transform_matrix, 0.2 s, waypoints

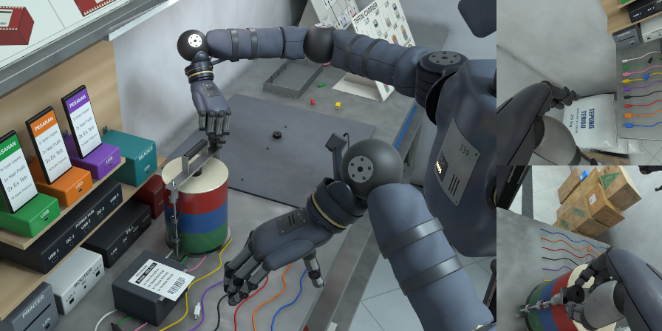R 535 -346 228, 8 11 -99, -45 89 7, 12, tips 15 28 124, 15 66 125, 7 43 72, -10 41 64, -21 39 58. L 475 270 374, 0 0 -100, -100 0 0, 96, tips 15 12 123, 21 -106 124, 4 -106 125, -13 -107 122, -28 -104 102. Base. Camera 575 861 973, -8 -82 -56, -100 8 2
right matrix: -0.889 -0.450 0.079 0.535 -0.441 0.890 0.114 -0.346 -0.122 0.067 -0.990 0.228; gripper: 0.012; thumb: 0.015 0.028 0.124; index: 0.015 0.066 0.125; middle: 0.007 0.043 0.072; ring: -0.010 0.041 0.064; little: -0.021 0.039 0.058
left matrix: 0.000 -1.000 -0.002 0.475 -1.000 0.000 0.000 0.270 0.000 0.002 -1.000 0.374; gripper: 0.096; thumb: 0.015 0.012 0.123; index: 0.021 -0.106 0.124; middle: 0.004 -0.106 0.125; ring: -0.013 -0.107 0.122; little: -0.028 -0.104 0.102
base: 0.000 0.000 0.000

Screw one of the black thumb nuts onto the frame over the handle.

right matrix: -0.941 -0.329 0.076 0.535 -0.320 0.941 0.112 -0.347 -0.108 0.081 -0.991 0.228; gripper: 0.000; thumb: 0.015 0.035 0.122; index: 0.016 0.060 0.123; middle: 0.007 0.043 0.069; ring: -0.010 0.041 0.061; little: -0.020 0.039 0.055
left matrix: 0.000 -1.000 -0.001 0.475 -1.000 0.000 0.000 0.270 0.000 0.001 -1.000 0.375
